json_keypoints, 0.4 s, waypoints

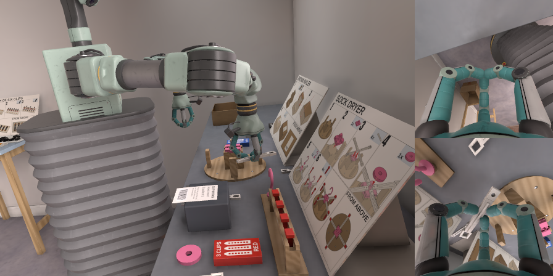R 461 -263 85, 0 0 -100, 2 100 0, 14, tips 0 -19 132, 12 7 132, -10 7 132. L 347 179 109, 0 0 -100, -16 -99 0, 0, tips 0 8 133, 7 -4 134, -7 -3 134. Base. Camera 138 -1005 431, 24 92 -31, 95 -29 -12
{"right": {"points": [461.4, -263.5, 204.8, 460.6, -280.3, 84.8, 461.3, -246.3, 84.8], "thumb": [0.0, -18.8, 131.9], "index": [11.5, 7.2, 131.6], "middle": [-10.4, 7.1, 131.9]}, "left": {"points": [346.5, 179.6, 229.0, 345.2, 169.4, 109.0, 348.4, 189.1, 109.0], "thumb": [0.0, 7.9, 132.8], "index": [6.7, -3.6, 133.5], "middle": [-6.6, -3.3, 133.7]}, "base": [0.0, 0.0, 0.000]}

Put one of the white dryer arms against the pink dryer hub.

{"right": {"points": [468.0, -179.5, 226.6, 472.4, -188.3, 106.6, 462.5, -171.0, 106.7], "thumb": [0.0, -15.1, 130.1], "index": [10.3, 3.8, 130.2], "middle": [-8.5, 2.5, 129.7]}, "left": {"points": [346.5, 180.3, 228.3, 345.1, 169.8, 108.3, 348.3, 189.9, 108.2], "thumb": [0.0, 5.0, 131.0], "index": [2.0, -0.8, 130.3], "middle": [-1.9, -1.7, 130.8]}, "base": [0.0, 0.1, 0.000]}
